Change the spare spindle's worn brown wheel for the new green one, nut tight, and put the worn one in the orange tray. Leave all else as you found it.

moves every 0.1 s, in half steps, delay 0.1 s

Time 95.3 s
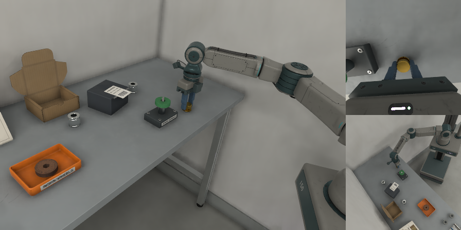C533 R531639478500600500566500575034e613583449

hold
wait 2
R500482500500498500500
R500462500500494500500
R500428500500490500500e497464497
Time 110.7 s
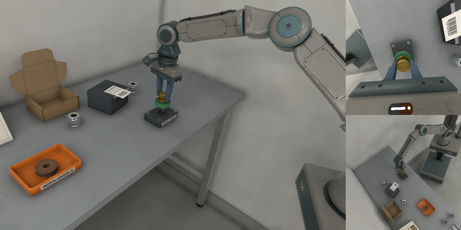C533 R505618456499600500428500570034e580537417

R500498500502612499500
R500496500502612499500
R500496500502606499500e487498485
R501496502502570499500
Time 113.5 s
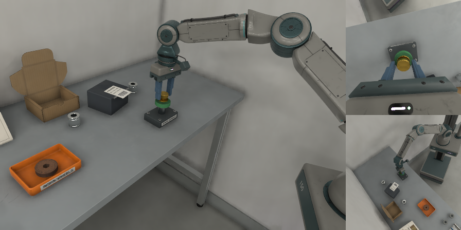C533 R505617456500600500438500421045e585542424

R500500500499386498500
R500500500500386500500e510518518
R500500500498388501500
R503500500498388501500
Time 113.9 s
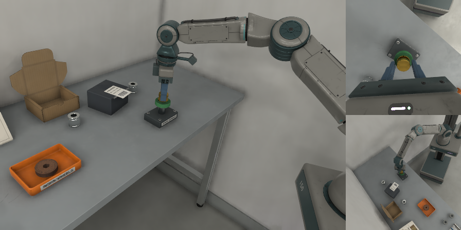C533 R505617456500600500513500401045e586545427

R500500500500386500500
R499500498500386500500
R499500498500388500500e506520513
R500500500499388498500
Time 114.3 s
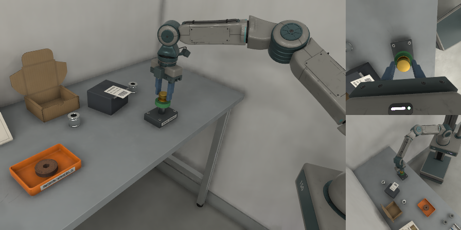C533 R505617456500600500580500440045e588548430

R501500502499388498500
R500500500500386500500
R502500499498386501500e509516514
R502500499498388501500
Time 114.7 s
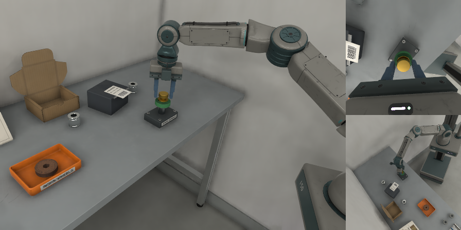C533 R505617456500600500599500515045e589552432

R500500500498388501500
R499502498500386500500e502518509
R500500500500386500500
R500502500500412500500
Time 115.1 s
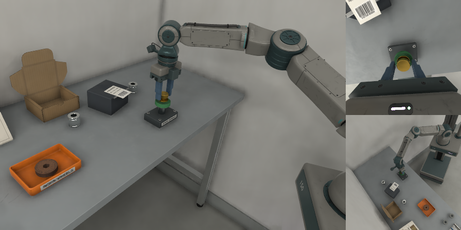C533 R505617456500600500558500581045e590555434

R500500500500454500500
hold
hold
R500498500500500500460
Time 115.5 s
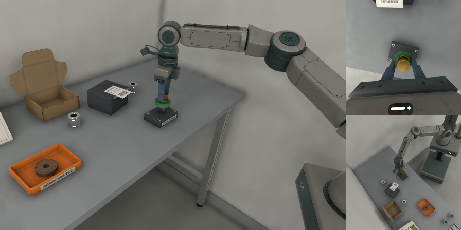C533 R505617456500600500531500595045e590556435

R500498500500500500460
R500498500500500500466
hold
R500498500500524500500
R500498500500566500500e497496497
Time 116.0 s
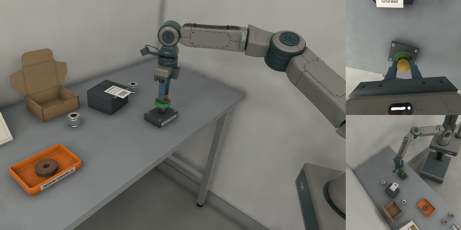C533 R505617456500600500531500595034e590556435

R500498500500600500500
R500498500500612500500
R500498500502614499500e498486491
R500498500502614499500
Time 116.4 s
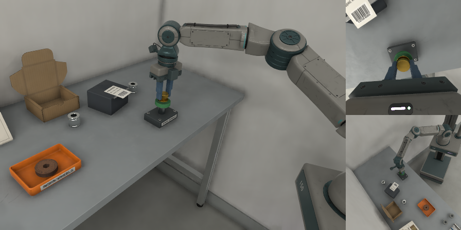C533 R505617456500600500579500562034e590554433

R500498500502612499500
R501498502502612499500
R501498502502614499500e495486491
R501498502502614499500
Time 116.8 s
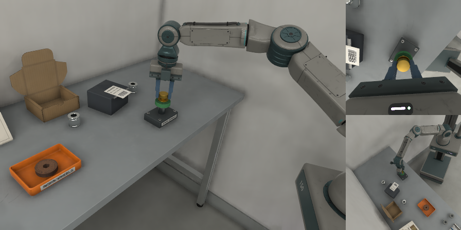C533 R505618456500600499599500487034e589551432

R501498502502614499500
R501498502502612499500
R501498502502612499500e493486488
R501498502502614499500
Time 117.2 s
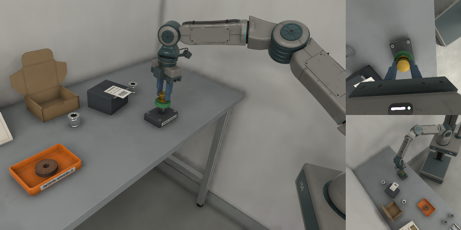C533 R505618456499600499560500420034e588548429

R501498502502614499500
R500498500502614499500
R500498500502612499500e489486486
R500498500500612497500
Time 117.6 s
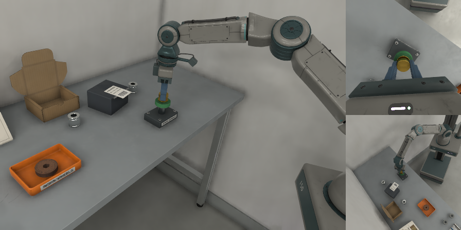C533 R505618456499600500485499401034e587544427

R501498502500612497500
R501498502502614499500e489486483
R501498502502614499500
R501498502502614499500
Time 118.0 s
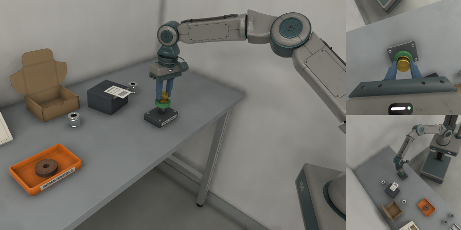C533 R505618456499600499419499442034e585542424

R501498502503614497500e488488482
R500498500500612497500
R500498500500612497500
R500498500502612499500
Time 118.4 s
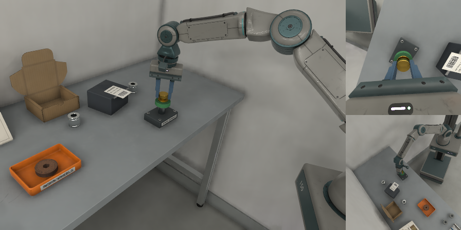C533 R505618456499600500402499518034e583539420

R500498500502614499500
R500496500500614497500e486494483
R500496500500614497500
R500496500502612499500
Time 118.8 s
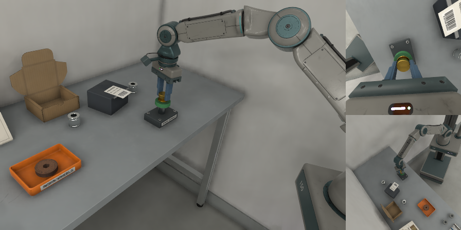C533 R505618456499600500436500577034e580537416

R498496501502612499500
R500496500502612499500
R498496501502590499500
R498496501502548499500
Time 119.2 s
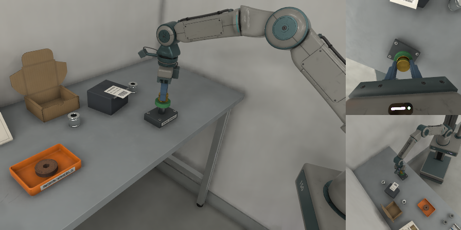C533 R505618456500600500519500598034e577536412

hold
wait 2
R500500500500500500500
hold
hold
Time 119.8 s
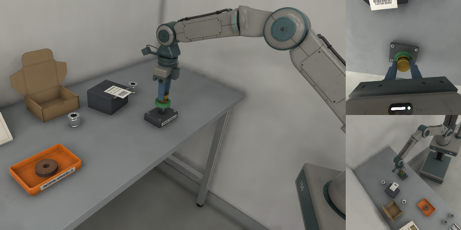C533 R505618456500600499540501592034e576535411

hold
R500500500500500500500
hold
hold
hold
R500500500500500500511
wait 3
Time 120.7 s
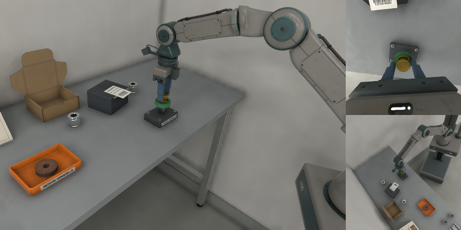C533 R505618456500600499541501591045e576535411

R500500500500488500500
R500498500500450500500
R498496501500410500500
R501498502500390500500
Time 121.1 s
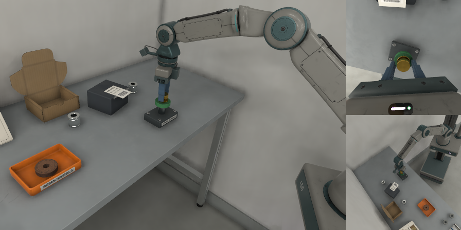C533 R505618456500600500519500598045e576535411

R501500502500388500500e518506522
R500500500500388500500
R500500500498386501500
R500500500498386501500
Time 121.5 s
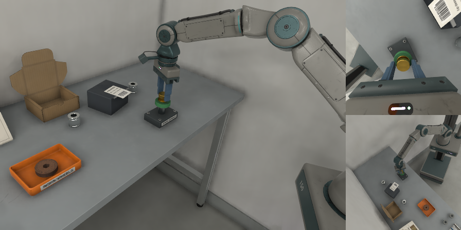C533 R505618456500600500452500588045e579537415

R500500500499388498500
R500500500499388498500e512514521
R500500500500388500500
R501500502498388501500
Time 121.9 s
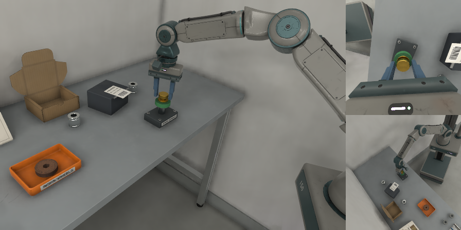C533 R505618456500600500401500517045e581538418

R502500499500386500500
R500502500499386498500e511518520
R500500500499388498500
R501500502497388500500
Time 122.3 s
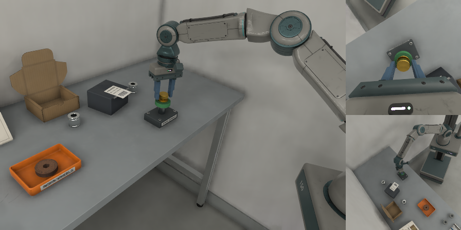C533 R505618456500600500419500441045e584541422

R499500498500386500500
R499500498500386500500e511516517
R500500500500388500500
R501500502497388500500
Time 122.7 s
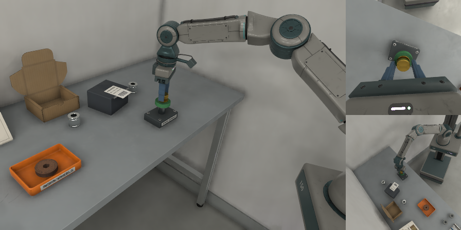C533 R505618456500600500476500403045e586544425

R500500500499388498500
R499500498500386500500e508518516
R500500497498386501500
R503500500498388501500
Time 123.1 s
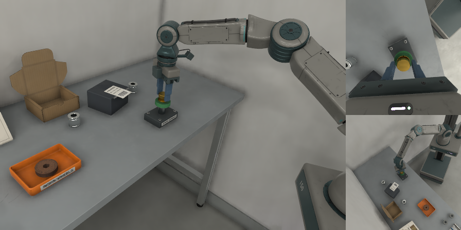C533 R505618456500600500561500420045e587547428

R500500500500388500500
R499500498500388500500e505518512
R500500500500386500500
R501500502500386500500
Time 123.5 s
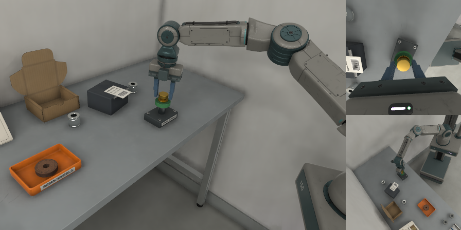C533 R505618456500600500599500487045e589550431

R500500500500388500500
R499500498499388498500e502520509
R500500500497388500500
R500502500497386500500
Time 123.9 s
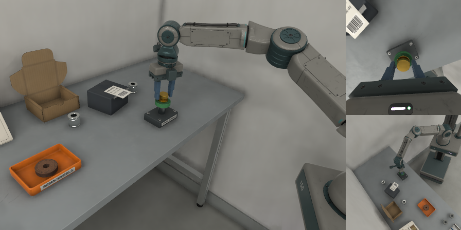C533 R505617456500600501584500554045e589553433

R500500500498396501500
R500500500500436500500e502512506
R500500500500476500500
hold
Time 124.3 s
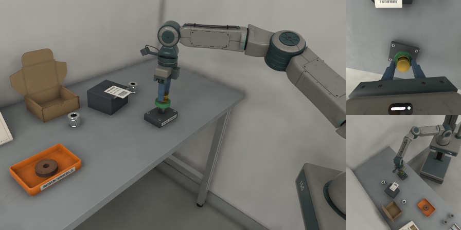C533 R505618456500600500532500595045e590556434

R500500500500500500460
R500500500500500500460
R500500500500500500466
hold
R500500500500510500500
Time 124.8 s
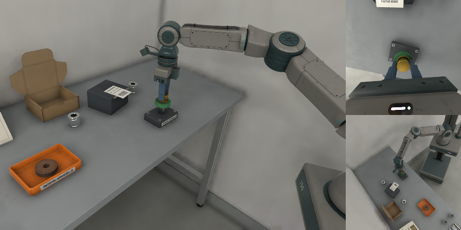C533 R505618456500600500531500595034e590556435

R500500500500548500500
R500500500500586500500
R500500500503606500500e499486493
R500500500503610500500
